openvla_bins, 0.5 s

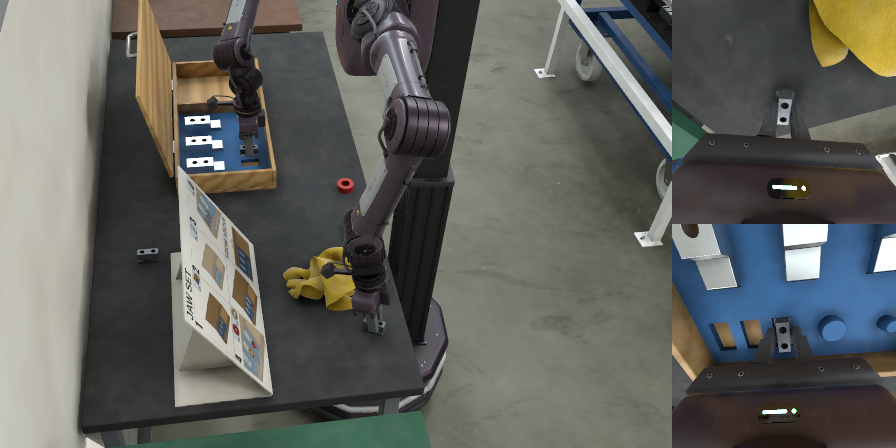R -231 -201 2083, -4 72 69, -15 -69 71, 25. L 84 211 1689, 12 76 64, 34 -64 69, 17. Base. Camera 1348, 5 -72 -70

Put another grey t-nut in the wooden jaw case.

128 120 120 128 128 128 59 129 121 121 128 128 128 0 128 128 128
